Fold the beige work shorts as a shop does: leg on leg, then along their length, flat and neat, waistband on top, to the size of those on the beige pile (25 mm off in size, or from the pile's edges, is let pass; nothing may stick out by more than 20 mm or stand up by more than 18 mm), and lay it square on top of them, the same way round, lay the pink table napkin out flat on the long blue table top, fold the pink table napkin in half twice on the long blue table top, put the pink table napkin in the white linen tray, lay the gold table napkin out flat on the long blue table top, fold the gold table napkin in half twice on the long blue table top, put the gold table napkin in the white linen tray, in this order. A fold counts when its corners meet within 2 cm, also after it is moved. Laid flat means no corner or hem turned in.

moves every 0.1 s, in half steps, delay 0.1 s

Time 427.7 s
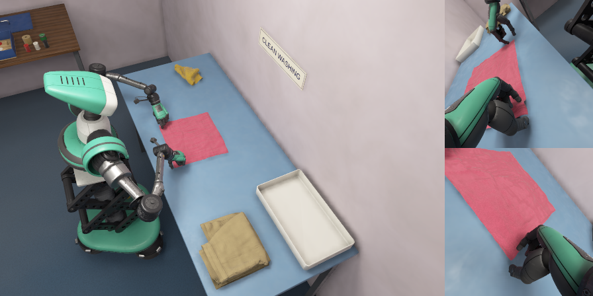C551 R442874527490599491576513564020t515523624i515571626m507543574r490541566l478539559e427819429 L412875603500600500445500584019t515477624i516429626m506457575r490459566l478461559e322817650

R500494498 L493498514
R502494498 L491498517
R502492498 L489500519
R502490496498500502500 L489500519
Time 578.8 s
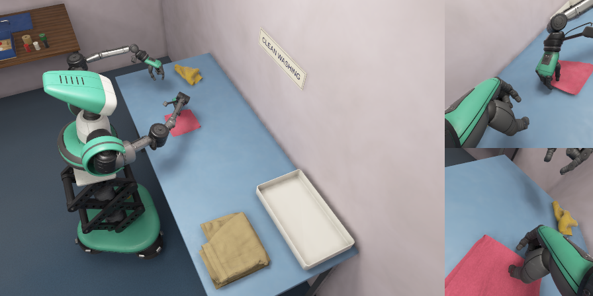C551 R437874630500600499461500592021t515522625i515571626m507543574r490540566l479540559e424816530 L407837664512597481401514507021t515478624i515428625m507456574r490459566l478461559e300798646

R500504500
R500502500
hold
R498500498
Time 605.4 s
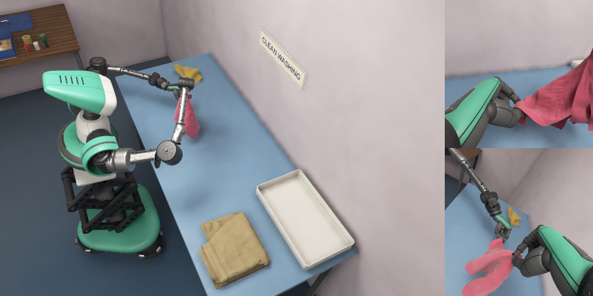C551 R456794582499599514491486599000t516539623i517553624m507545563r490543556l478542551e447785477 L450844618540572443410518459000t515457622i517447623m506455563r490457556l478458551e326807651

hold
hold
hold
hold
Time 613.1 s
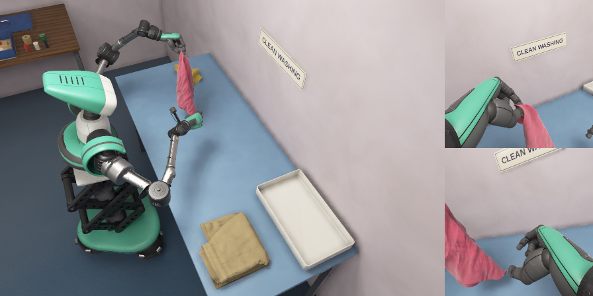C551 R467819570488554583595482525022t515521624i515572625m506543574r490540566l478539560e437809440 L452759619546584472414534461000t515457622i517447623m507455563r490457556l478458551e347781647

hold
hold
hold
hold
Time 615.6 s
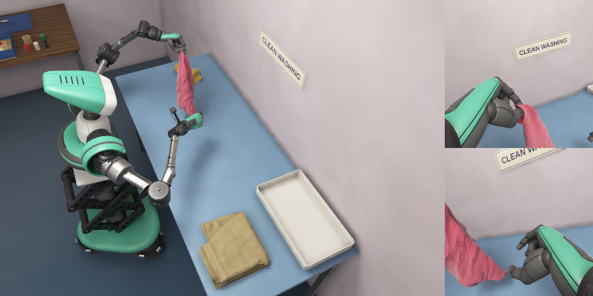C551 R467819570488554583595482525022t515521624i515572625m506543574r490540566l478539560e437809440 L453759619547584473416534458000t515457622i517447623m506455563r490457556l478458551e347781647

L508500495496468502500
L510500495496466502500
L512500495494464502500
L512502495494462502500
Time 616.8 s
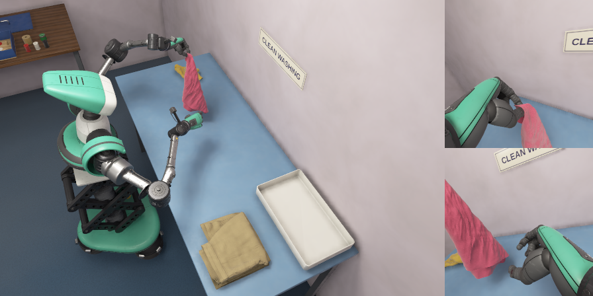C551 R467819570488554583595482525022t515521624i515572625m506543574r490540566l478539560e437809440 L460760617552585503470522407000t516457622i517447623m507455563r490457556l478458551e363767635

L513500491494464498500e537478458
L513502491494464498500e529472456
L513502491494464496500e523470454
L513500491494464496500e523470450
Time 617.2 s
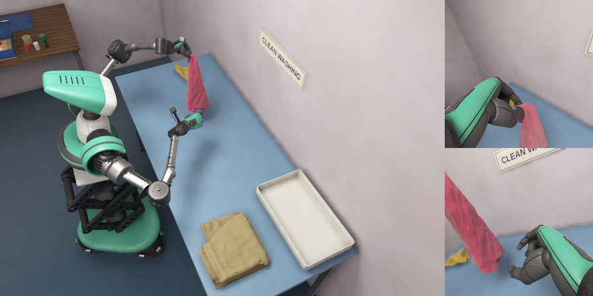C551 R467819570488554583595482525022t515521624i515572625m506543574r490540566l478539560e437809440 L463761616551585513496517402000t516457622i517447623m507455563r490457556l478458551e371762626

L513502491492464497500e527474446
L513500491492462497500e528476440
L515502491494462496500e530480436
L515500489494464496500e530484432
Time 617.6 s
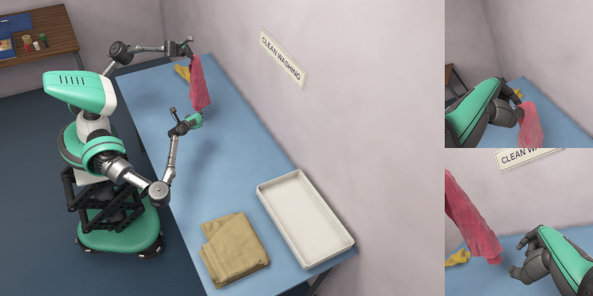C551 R467819570488554583595482525022t515521624i515572625m506543574r490540566l478539560e438809440 L465761615549585521520512403000t516457622i517447623m507455563r490457556l478458551e376757615

L513502489494468496500e528490436
L511502491496472496500e528500442
L508500495496478498500e523502450
L506502496496486500500e516502463
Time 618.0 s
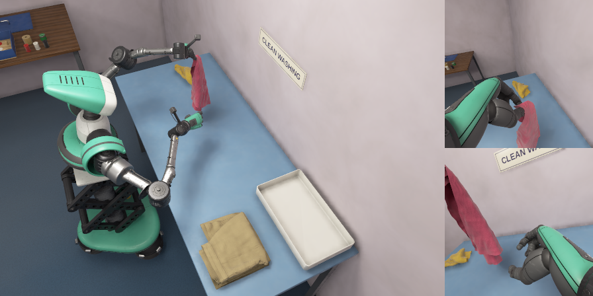C551 R467819570488554583595482525022t515521624i515572625m506543574r490540566l478539560e437809440 L468761613545584529544507411000t516457622i517447623m507455563r490457556l478458551e382754601

L502498498
L500498500500498498500
hold
hold
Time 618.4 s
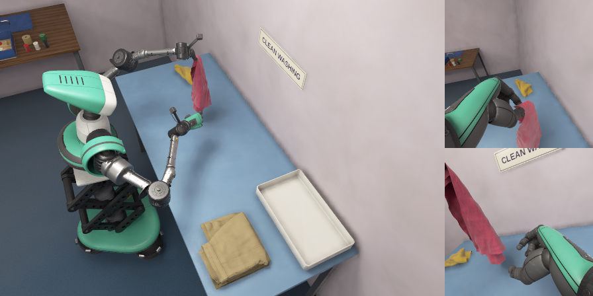C551 R467819570488554583595482525022t515521624i515572625m506543574r490540566l478539560e437809440 L469761613544584530549506413000t516457622i517447623m507455563r490457556l478458551e384755597

hold
hold
hold
hold
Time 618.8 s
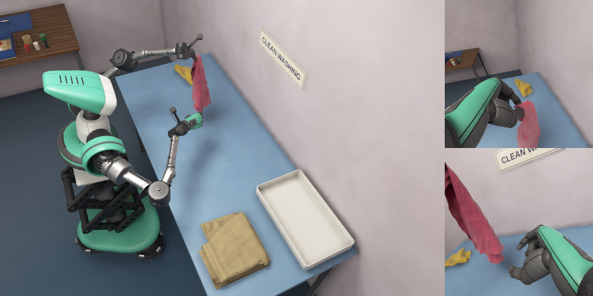C551 R467819570488554583595482525022t515521624i515572625m506543574r490540566l478539560e437809440 L469761613544584530549506413000t516457622i517447623m507455563r490457556l478458551e384755597

hold
hold
hold
hold
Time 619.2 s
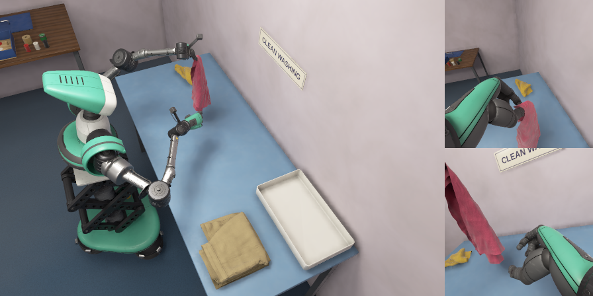C551 R467819570488554583595482525022t515521624i515572625m506543574r490540566l478539560e437809440 L469761613544584530548506413000t516457622i517447623m507455563r490457556l478458551e384755597

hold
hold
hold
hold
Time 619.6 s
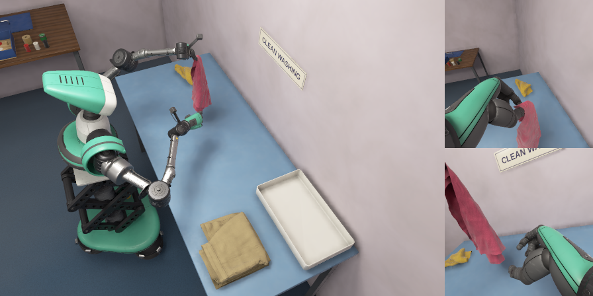C551 R467819570488554583595482525022t515521624i515572625m506543574r490540566l478539560e437809440 L469761613544584530548506413000t516457622i517447623m507455563r490457556l478458551e384755597

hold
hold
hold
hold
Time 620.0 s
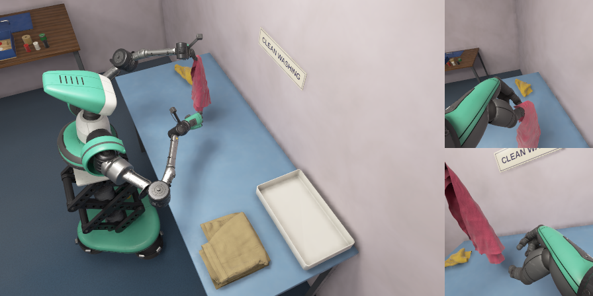C551 R467819570488554583595482525022t515521624i515572625m506543574r490540566l478539560e437809440 L469761613544584530548506413000t516457622i517447623m506455563r490457556l478458551e384755597

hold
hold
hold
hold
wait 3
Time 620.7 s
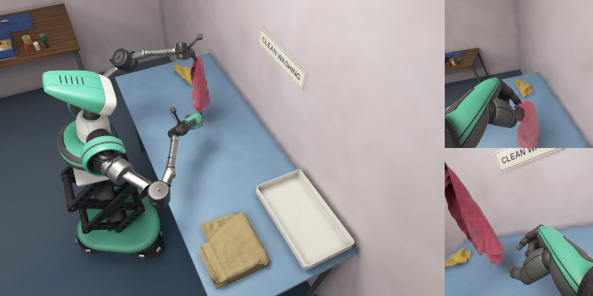C551 R467819570488554583595482525022t515521624i515572625m506543574r490540566l478539560e437809440 L469761613544584530548506413000t516457622i517447623m507455563r490457556l478458551e384755597

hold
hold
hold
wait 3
R492498505500504500500
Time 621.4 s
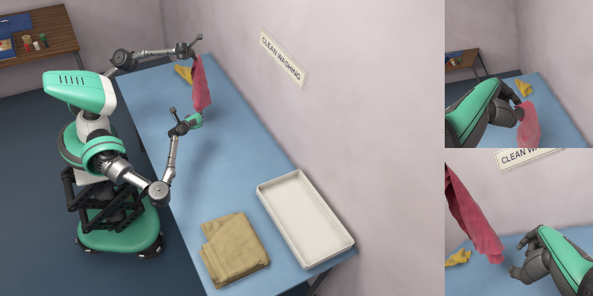C551 R467819570488554583595482525022t515521624i515572625m506543574r490540566l478539560e437809440 L469761613544584530548506413000t516457622i517447623m507455563r490457556l478458551e384755597

R485496509500510500500
R475492516500516500500
R467490522500522500500t501501500i500499500
R462490527500528500500
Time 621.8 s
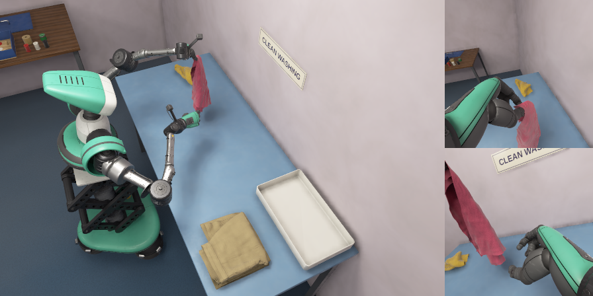C551 R464818571494554584597482519022t515521624i515572625m506543574r490540566l478539560e439810443 L469761613544584530548506413000t516457622i517447623m507455563r490457556l478458551e384755597

R460488531500532500500
R460488535500532500500t500505499i500495499m500500499r500500499l500500499e530510592
R462488537500532500500t499500500i500499500m500501500r500500501l501500500e529504600
R466490536500534500500t500504499i500496499m500500499r500500499l500500499e521502609
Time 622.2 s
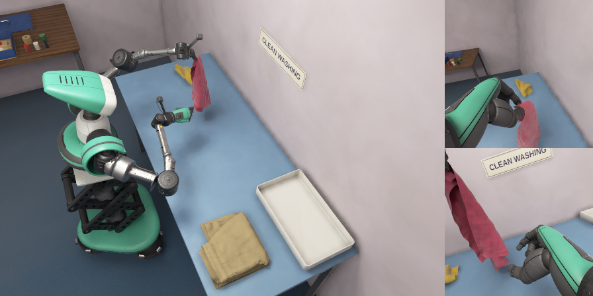C551 R456816579514554583598482495018t515524624i515570625m506543574r490540566l478539559e444814457 L469762613544584530548506413000t516457622i517447623m507455563r490457556l478458551e384755597

R468490538500534500500t500498500i500501500m500500501r500500501l500500501e513500613
R471492542500532500500t500499500
R473494544498532500500
R477496546498534500500t500500501
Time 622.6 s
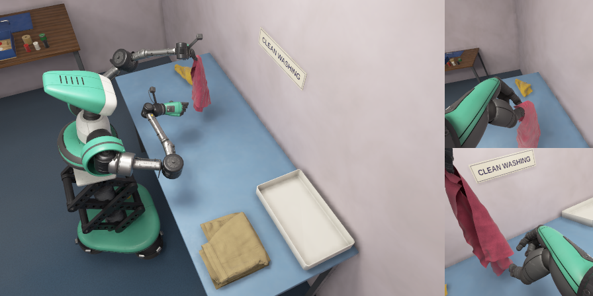C551 R451814587533554577594483472019t515523624i515570625m506543574r490540566l478539560e447814480 L469761613544584530548506413000t516457622i517447623m507455563r490457556l478458551e384755597

R479496545500532500500
R483494541500528500500e476486590
R481496541500520500500e481444573
R484498537500520500500e484372559
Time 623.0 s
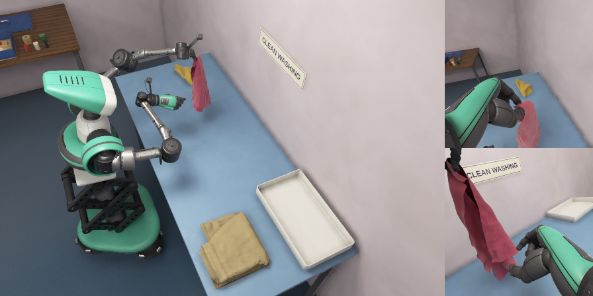C551 R447814596549555568586483452019t515524625i515570625m506543575r490540566l478539560e443812503 L469761613544584530549506413000t516457622i517447623m507455563r490457556l478458551e384755597

R492496537500526500500e470362562
R497494542498532500500e449396573
R493496549498530500500e439436576
R495498546500526500500e440460566
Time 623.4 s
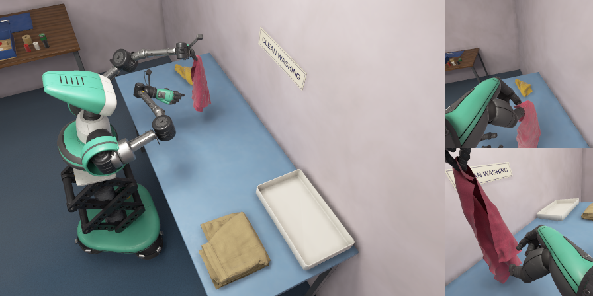C551 R446813604561554557575482437019t515524625i515570625m506543575r490540566l478539560e437789517 L469761613544584530549506413000t516457622i517447623m507455563r490457556l478458551e384755597

R496498536500520500500e451480549
R498498524500514502500e464494536
R499498512e483498517
R500500504500502500500e494498504
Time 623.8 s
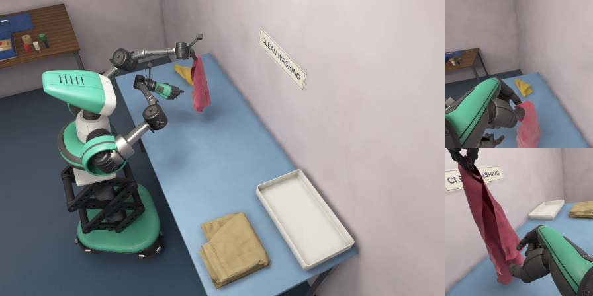C551 R446813611568554549566483427019t515524625i515570625m506543575r490540566l478539560e426784529 L469762613544584530548506413000t516457622i517447623m507455563r490457556l478458551e384755597

hold
R500498500
hold
hold
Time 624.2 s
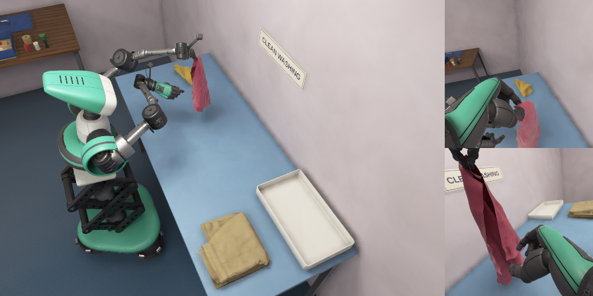C551 R446813611569554548566482427019t515524625i515570625m506543575r490540566l478539560e425783530 L469761613544584530548506413000t516457622i517447623m507455563r490457556l478458551e384755597

hold
R504502504
R507506508e500518506
R511512513e501528508
R515516519e499532508
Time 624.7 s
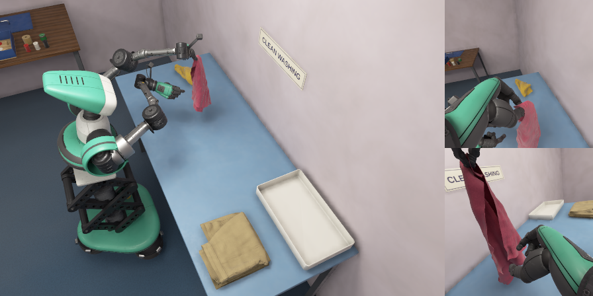C551 R447813612569554548566482427019t515524625i515570625m506543575r490540566l478539560e425785530 L469761613544584530548506413000t516457622i517447623m507455563r490457556l478458551e384755597

R520518523e497538510
R520520525e493538512
R522524527e491536511
R522522527e489538511
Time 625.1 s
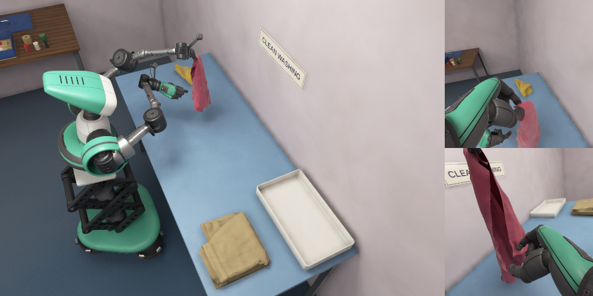C551 R451818617569555548566482427019t515524625i515570625m506543575r490540566l478539560e424792532 L469762613544584530548506413000t516457622i517447623m507455563r490457556l478458551e384755597

R520522523500498500500e489536513
R517518521e489532511
R513512515e491524509
R509510509e492518507
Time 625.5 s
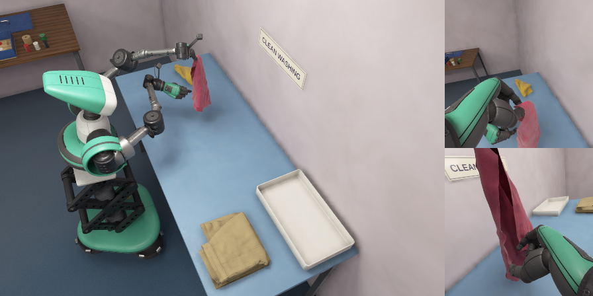C551 R455822622568555549566482427019t515524625i515570625m506543575r490540566l478539560e421799535 L469762613544584530548506413000t516457622i517447623m507455563r490457556l478458551e384755597

R502504506500500500500e494508504
R500500502
hold
hold
hold
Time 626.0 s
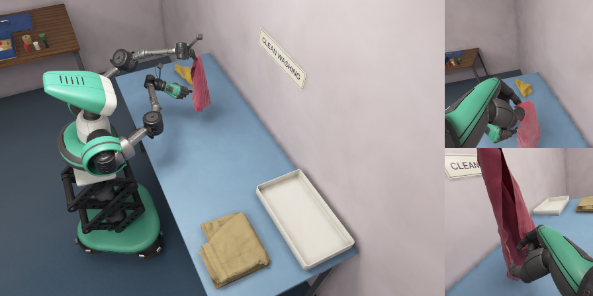C551 R456823623568555548566482427019t515524625i515570625m506543575r490540566l478539560e420802536 L469761613544584530548506413000t516457622i517447623m507455563r490457556l478458551e384755597

L498498498
L496496496
L492492495
L490492495e490486499
L488490493e488482495
